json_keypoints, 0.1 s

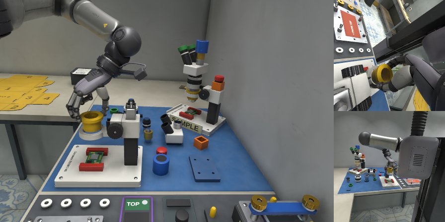R 169 -317 165, 4 6 -100, -75 66 1, 49, tips 12 7 104, 19 68 105, 6 70 106, -8 36 47. Base. Camera -266 -606 413, 89 19 -42, 24 -97 7
{"arm": {"points": [164.0, -324.7, 284.3, 194.6, -340.4, 164.2, 142.8, -294.3, 165.0], "thumb": [12.2, 7.1, 104.1], "index": [19.4, 68.0, 105.1], "middle": [6.1, 70.0, 105.6], "ring": [-8.3, 35.8, 46.8]}, "base": [0.0, 0.0, 0.000]}

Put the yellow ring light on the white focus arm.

{"arm": {"points": [163.9, -325.7, 276.5, 189.3, -335.5, 156.5, 148.7, -299.3, 157.3], "thumb": [13.7, 24.7, 102.3], "index": [18.9, 62.1, 104.5], "middle": [5.9, 59.6, 103.6], "ring": [-8.2, 35.4, 47.2]}, "base": [0.1, 0.1, 0.000]}
